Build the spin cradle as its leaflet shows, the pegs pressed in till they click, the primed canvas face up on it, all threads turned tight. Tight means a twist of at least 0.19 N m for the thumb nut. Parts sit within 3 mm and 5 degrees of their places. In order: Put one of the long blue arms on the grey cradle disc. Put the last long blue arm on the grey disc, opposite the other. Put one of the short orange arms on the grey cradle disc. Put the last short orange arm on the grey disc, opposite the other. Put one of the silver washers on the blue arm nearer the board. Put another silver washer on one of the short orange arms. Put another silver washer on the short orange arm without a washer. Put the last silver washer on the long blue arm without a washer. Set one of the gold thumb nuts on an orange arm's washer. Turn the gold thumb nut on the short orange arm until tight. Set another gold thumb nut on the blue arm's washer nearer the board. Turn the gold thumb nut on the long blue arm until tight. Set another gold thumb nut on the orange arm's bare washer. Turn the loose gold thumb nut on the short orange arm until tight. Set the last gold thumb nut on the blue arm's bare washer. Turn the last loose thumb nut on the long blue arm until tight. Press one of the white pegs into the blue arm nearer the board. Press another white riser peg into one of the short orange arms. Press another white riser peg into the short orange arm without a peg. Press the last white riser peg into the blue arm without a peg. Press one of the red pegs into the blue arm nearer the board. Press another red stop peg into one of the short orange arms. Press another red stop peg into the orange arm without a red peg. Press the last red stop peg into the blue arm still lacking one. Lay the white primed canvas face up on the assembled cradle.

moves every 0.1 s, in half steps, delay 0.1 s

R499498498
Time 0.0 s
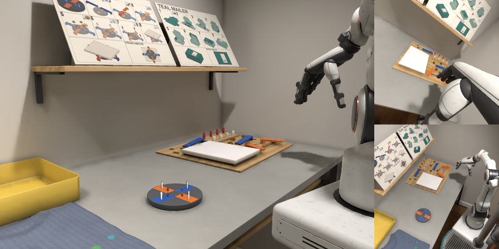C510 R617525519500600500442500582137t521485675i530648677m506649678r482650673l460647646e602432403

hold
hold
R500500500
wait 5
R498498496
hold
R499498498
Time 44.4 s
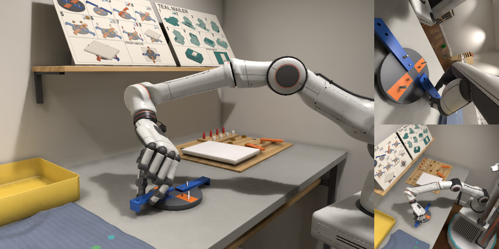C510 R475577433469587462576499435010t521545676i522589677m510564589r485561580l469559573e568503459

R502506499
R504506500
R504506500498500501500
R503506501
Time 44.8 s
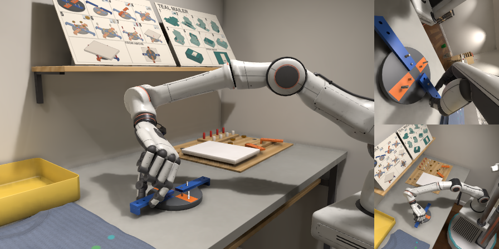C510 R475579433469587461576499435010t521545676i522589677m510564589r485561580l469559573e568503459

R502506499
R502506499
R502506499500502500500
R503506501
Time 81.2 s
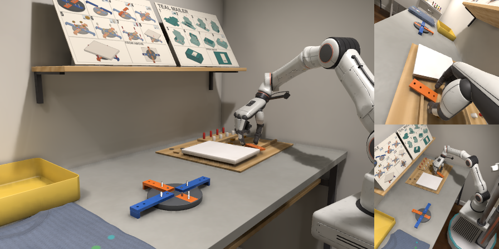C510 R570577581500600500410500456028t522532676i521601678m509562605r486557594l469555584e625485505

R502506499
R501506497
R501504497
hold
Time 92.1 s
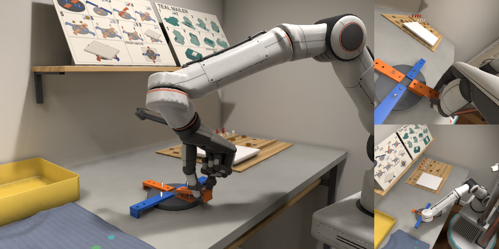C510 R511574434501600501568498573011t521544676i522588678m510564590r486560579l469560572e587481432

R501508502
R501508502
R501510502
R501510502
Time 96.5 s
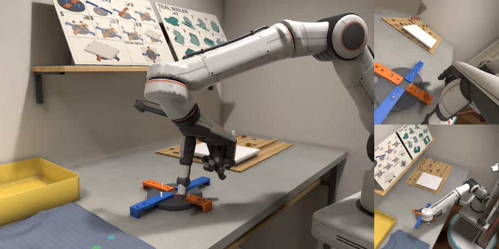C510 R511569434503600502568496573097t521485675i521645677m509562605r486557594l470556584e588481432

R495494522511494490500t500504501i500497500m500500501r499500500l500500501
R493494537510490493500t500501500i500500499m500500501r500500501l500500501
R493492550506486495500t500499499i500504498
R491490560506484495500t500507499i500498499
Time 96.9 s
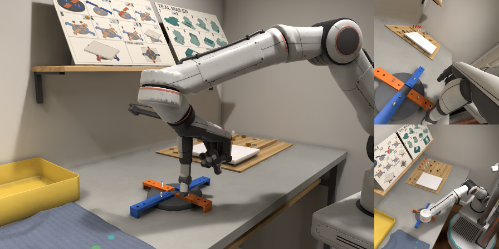C510 R510567442509599510562486577084t521494678i521637678m509562605r486557594l470556584e585483432

R488488568508482494500i500497500
R488488572509480496500t500506499i500496500
R488488572509480496500i500495500
R489486574510480497500t500505500
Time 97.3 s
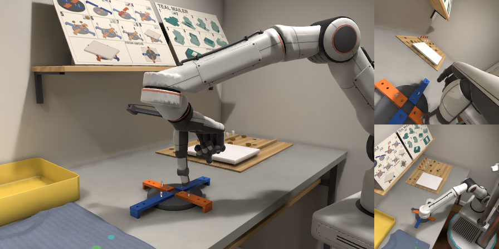C510 R508565456511598516551480584074t522502677i522632678m509562605r486557594l470556584e586482435

R488486572510480497500t500507500i500494500
R489486574510480497500t500504500
R489488574510480497500t500506500i500493500
R489490574508480498500t500504500
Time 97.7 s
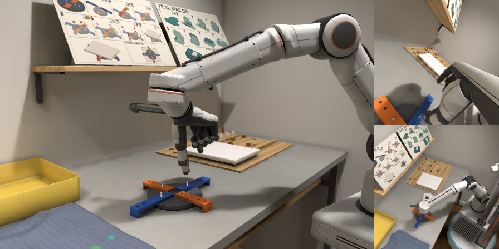C510 R505563473511596524537474589065t522508677i522626678m509562605r486557594l470556584e588480439

R489490574509480500500t500506500i500494500
R489490574507480501500t500509500i500495500
R489492574507480501500t500506500i500493500
R490494576505480502500t500506498i500490493
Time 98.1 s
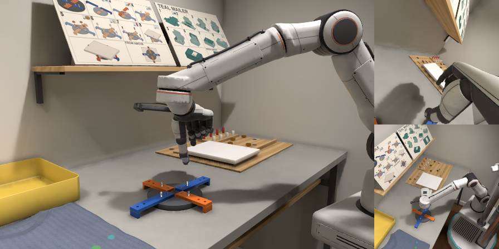C510 R502561490509595530523469592052t522517677i522618678m509562605r486557594l470556584e591477443

R492498575503480501500i500494495
R492498575503480501500t500507492i500495491
R490500576502480504500t500504493i500496491
R490502576499480503500t500507485i500495491
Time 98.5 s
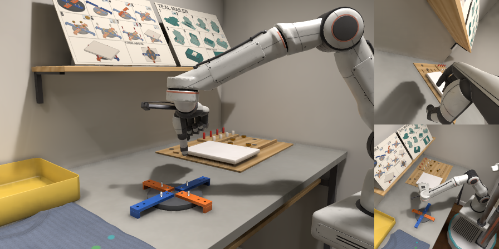C510 R499561509504594533506467594038t522525670i522606667m509562605r486557594l470556584e596474450

R490502576499480503500t500503490i501494489
R490504576499480503500t501505489
R492506575497480504500t501507494i501495496
R492508577495480503500t502510496i501496499
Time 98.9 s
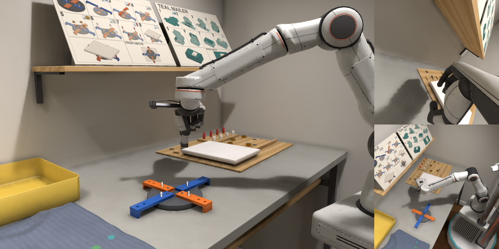C510 R496562526499595531492469595027t523532656i523600657m509562605r486557594l470556584e599473456

R491508578495480503500t502509499i501495500
R489510579494480501500t501506500i501495500
R490512576492480502500t500503500i500495500
R490512576492480502500t500501500i500496500
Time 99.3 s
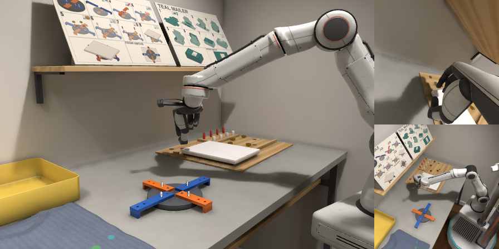C510 R494565540496597526479474594016t524541655i524594657m509562605r486557594l470556584e599473461

R490512576491480500500i500497500
R488514577489480501500t500499499i500498499
R488516577489480501500t501507496i502491496m500500497r500500497l501500498
R489514579491482500500t500501499i500498499m500501500r499500500l501500500
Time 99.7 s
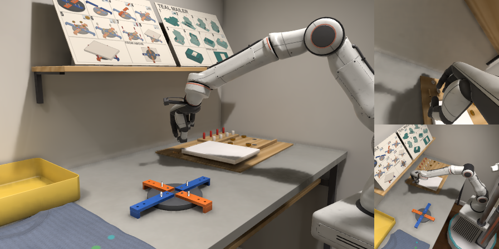C510 R491569557495598517464482592013t524542654i525591656m509562605r486557594l470556584e597477470

R488512577493482499500t501506498i501494498m500500498r500500498l500500498
R488512577493480499500t499497502i499504502m500500502r500500502l500500501
R489514574491482500500r500500501
R490514567491484500500
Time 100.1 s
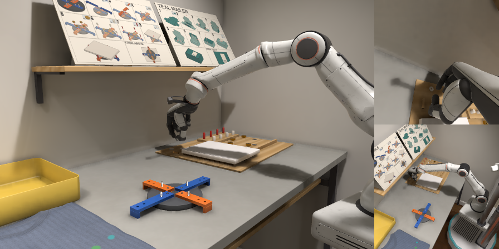C510 R488573573496599510451490586009t525545653i525588655m509562604r486557593l470556584e593484481

R491516555492486497500t500499501
R494520538494490496500
R495524522493496499500
R499520512495498498500
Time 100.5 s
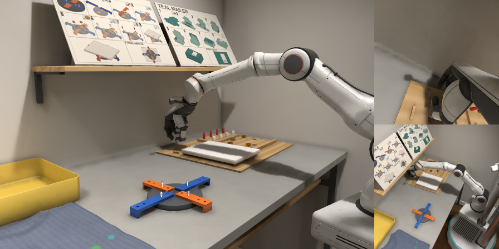C510 R486578584500600502443498582012t524543655i525590656m509562605r486557594l470556584e588496492

R502514504497500499500
R502506499498500501500
R502500499
hold
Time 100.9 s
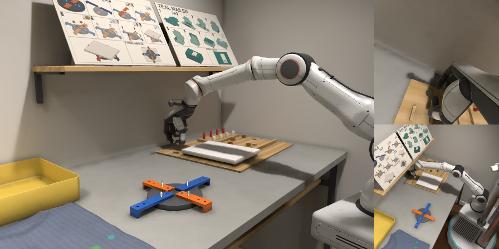C510 R486581584500600500442500582012t524543655i525590656m509562605r486557594l470556584e587498494

hold
R502498499
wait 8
R504496498
hold
hold
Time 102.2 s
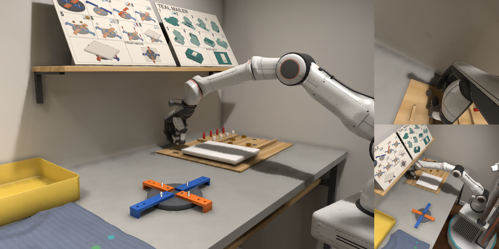C510 R486580584500600500442500582012t524543655i525590656m509562605r486557594l470556584e587498494

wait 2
R499502498
R496504495
R495506494
R496504495
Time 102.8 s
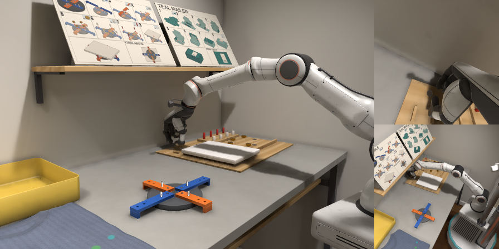C510 R485582583500600500442500582012t524543655i525590656m509562605r486557594l470556584e586499494

R497506495
R498506496
R498506496
R498508496
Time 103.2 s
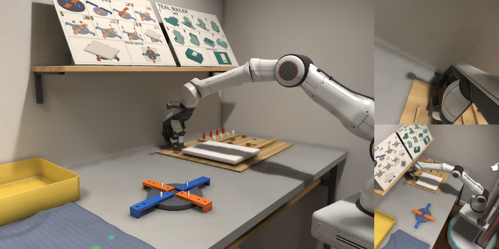C510 R484583583500600500442500582012t524543655i525590656m509562605r486557594l470556584e586499494

R498508496
R499508498
R499508498
R501510497
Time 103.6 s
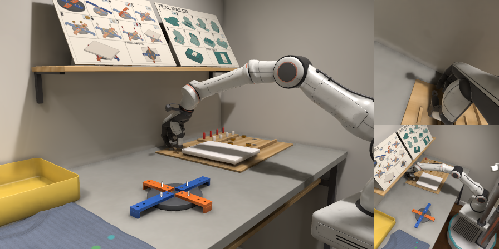C510 R483586582500600500442500582012t524543655i525590656m509562605r486557594l470556584e585501494

R502508499
R502496499
R504496498i500501501
hold
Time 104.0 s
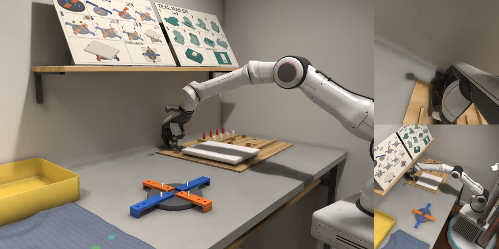C510 R483586582500600500442500582012t524543655i525590656m509562605r486557594l470556584e585501494

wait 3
Rt500503500i500498501
Rt500505500i500495501
Ri500495500
Rt500503500i500494500
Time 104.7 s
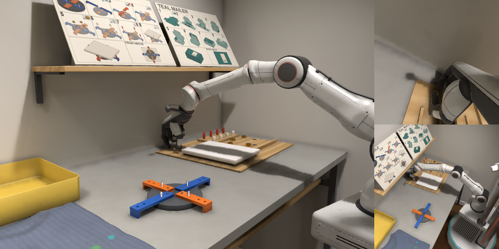C510 R483586582500600500442500582006t524547655i525587657m509562605r486557594l470556584e585500494

Rt500502500i501494500
Rt500502500i501495500
Rt500499499i500499499
Rt500502498i500497498m500500498r500500498l500500498
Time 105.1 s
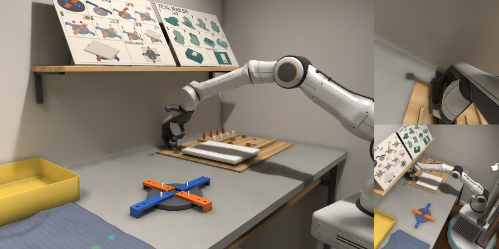C510 R483586582500600500442500582004t524547655i526583657m509562605r486557594l470556584e585500494

Rt500503498m500499495r500500496l501500496
Rt500504499i500496499r500500496l501501496
Ri501496499m500500495r500500496l501501496
Rm500500495r500500496l501501497
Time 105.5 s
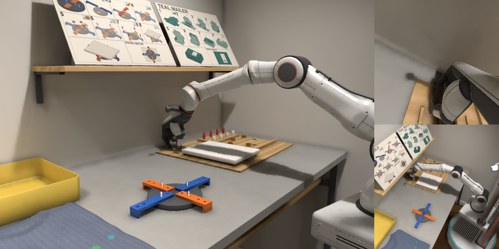C510 R483586582500600500442500582003t524548655i526582657m509561600r486557589l470557580e585500494

Rt500502499i500498499r500501496l500501497
Rm500501497
R503492501m500501499r499502499
R503482501m500501501l500500501
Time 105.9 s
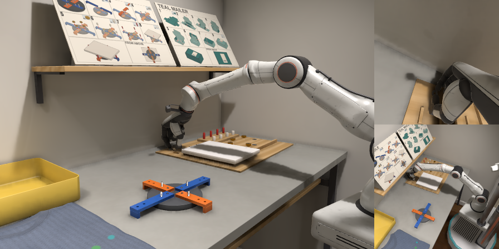C510 R483586582500600500442500582003t524548655i526582657m509562595r486558585l470558577e585500494

R504472498
R504468489
R506470466
R511472439
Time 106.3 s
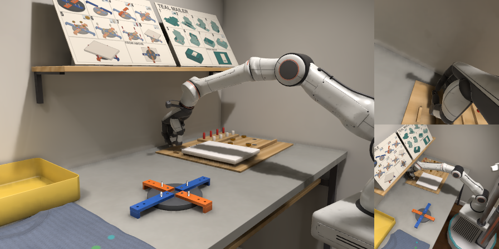C510 R484581580500600500442500582004t524548655i526582657m509562596r485559585l469558578e586499493

R515480411
R518488394
R520492384
R520492384
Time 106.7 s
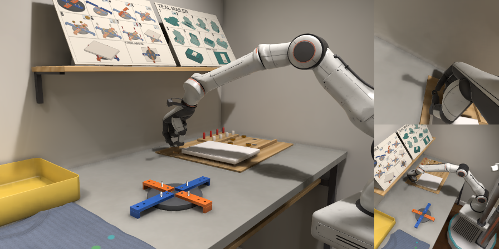C510 R486577560499600501442499582004t524548655i526582657m509562596r485559585l469558578e592486482

R520492384t501503499i501497499
R520492384t501504499i501496499m500500499r500500499l501500499
R521492381498500496500t501504498m500500498r500501498l501500498
R521492381t501505498m500501497r500501497
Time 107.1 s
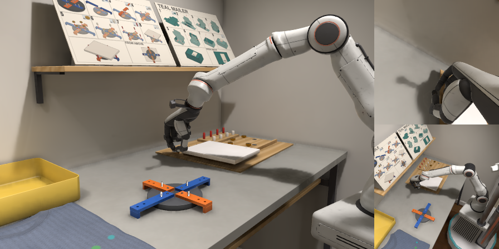C510 R490576535499600501442499582003t524548655i526582657m509562596r486559585l469558577e599475469

R519492382m500501497l500501498
R520494384i501495497r500501498
R520494384
R519492382
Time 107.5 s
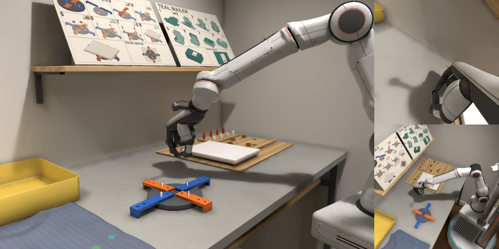C510 R494575509500600501442499582004t524548655i526582657m509563592r486560582l469559575e607469458

R518492385
R518492385
R518492385
R517494388
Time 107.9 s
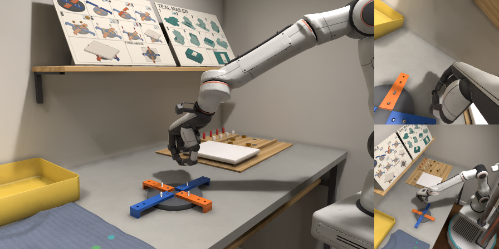C510 R498573480500600501442499582004t524548655i526582657m509563592r486560582l469559575e615465449

R515498402
R514506422
R509516454497500499500
R502522481
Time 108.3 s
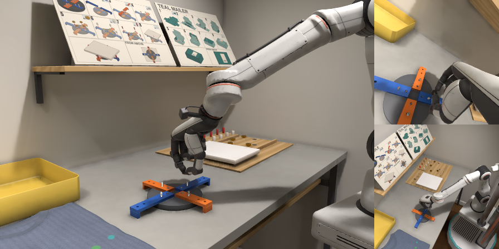C510 R500574463500600501442499582004t524548655i526582657m509563592r486560582l469559575e617465445

R500516496
Rt501503499i500496498
Ri500497498m500499502r500499501l501499501
Rm500499503r500499502l501499502
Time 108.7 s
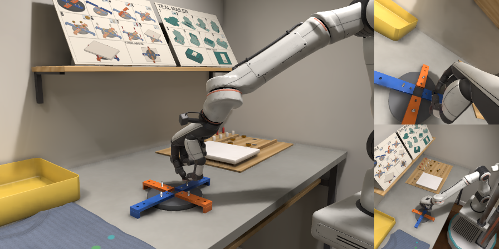C510 R500577462500600500442500582004t525548655i526582657m509563593r486560582l469558575e615465445

Rr500499503l501499502
Rm500500502l501499502
hold
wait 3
R505502502
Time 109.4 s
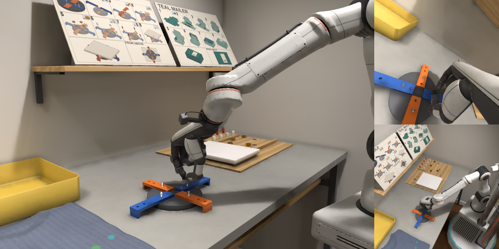C510 R500577462500600500442500582003t525548655i526582657m509562596r486559585l470557578e615465445

R508504503
R506504504
R503502501
R503502501
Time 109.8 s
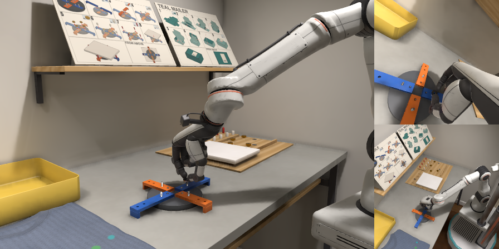C510 R501578463500600500442500582003t525548655i526582657m509562596r486559585l470557578e616465445

R503504501
R501504502
R500506500
R502508499
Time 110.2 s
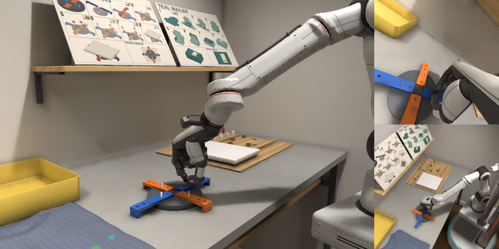C510 R501579463500600500442500582003t525548655i526582656m509562596r486559585l470557578e615465445

R502510499
R503508501
R503508501
R502508499
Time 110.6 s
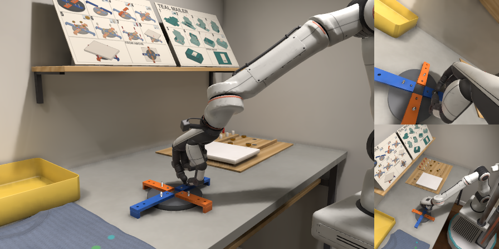C510 R501581463500600500442500582003t525548655i526582656m509562596r486559585l470557578e614466445

R502508499
hold
R503498501t500503498
hold
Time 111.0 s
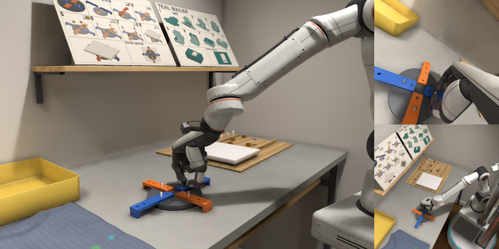C510 R501582463500600500442500582003t525548655i526582656m509562596r486559585l470557578e614466445

Ri501496499m500500499r500501499l500501499
Rt500504499
hold
hold
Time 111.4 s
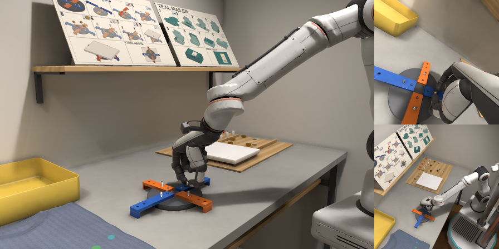C510 R501582463500600500442500582003t525548655i526582657m509562595r486559585l469558577e614466445

Ri500497499
Rt500502499i500499499
Rt500499500i501500500
Ri500501500
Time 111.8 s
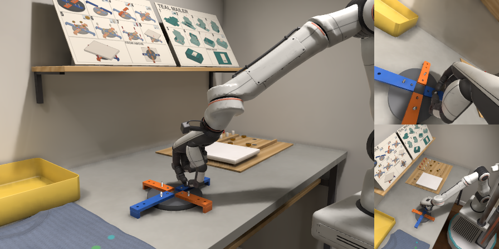C510 R501582463500600500442500582003t525548655i526582657m509562595r486559585l469558577e614466445

Rt500498500i500502500
Rt500497500i499503500
Rt500499500
Ri500502500
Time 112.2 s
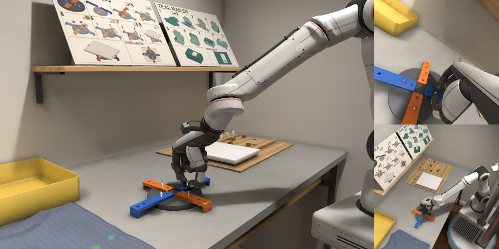C510 R501582463500600500442500582007t525546655i526585656m509562595r486559585l469558577e614466445

Rt500501500
Rt500497500i499506501m500500503r500499502l500499502
Rt500497500i499507501m500500506r500498504
R500492500i499506500m500500507r500497505l500500504
R502482499t500500499i500501500m499500506r500498504l500500504
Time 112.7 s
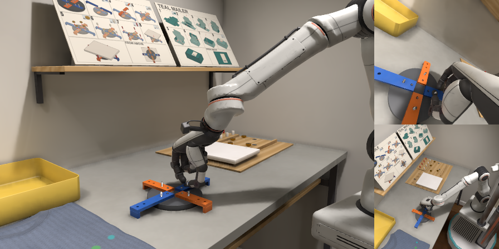C510 R501582463500600500442500582012t525543655i525592657m509562601r486557588l469557579e614466445

R502476499i500498500m499500504r500500503
R503476501i500498500r500500503l501500502
R501484502l501499501
Rm500500501r500501502l501499501
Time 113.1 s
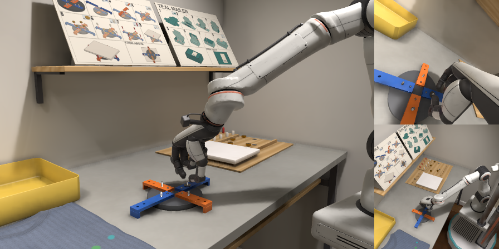C510 R501578463500600500442500582011t525544654i525590657m509562604r486556592l469557583e616465445

Rl500499501
R502498499l500499501
Rt500499501
R503488501l501500501
R502474504
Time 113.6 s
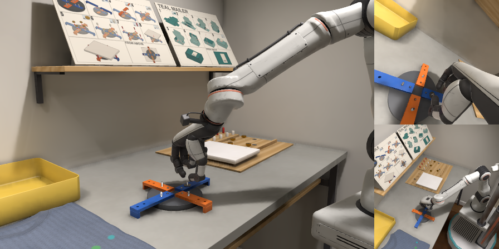C510 R501577462500600500442500582011t525544654i525590657m509561605r486557594l469555584e616465445

R510460517500502500500
R524452535500506500500
R539456563500510500500
R553466588500512500500
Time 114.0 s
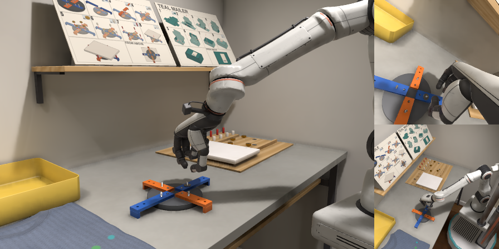C510 R505568468500600500445500583012t525543655i525590657m509561605r486557594l470556585e624463446

R562476601500514500500
R563480605502516499500
R563480605502516499500
R563480605502516499500
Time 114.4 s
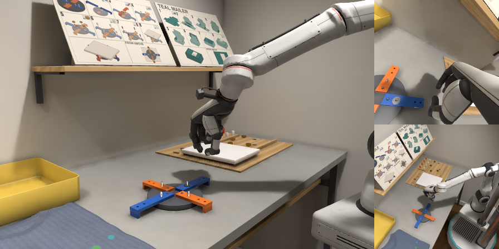C510 R516564487500600500453500588012t525543655i525590657m509561605r486557594l470556585e632462448

R564482607502516499500
R564484607502516499500
R566488606502516499500
R563492605504516498500
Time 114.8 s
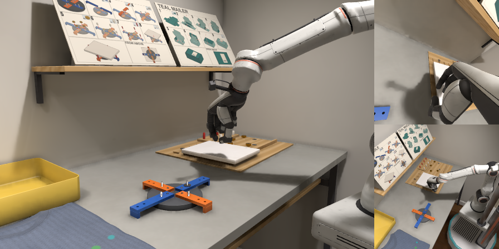C510 R532560513499600499465501594012t525543655i525590657m509561605r486557594l470556585e640461448

R564496607504516498500
R564500607502516499500
R564504607502516499500
R563508608504516498500
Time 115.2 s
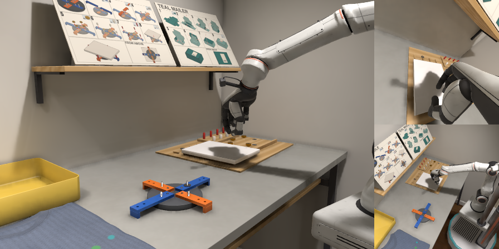C510 R546559537499600498476501597012t525543655i525590657m509561605r486557594l470556585e638461450

R565512608504516498500
R564516607504516498500
R564518607504516498500
R563522605504516498500
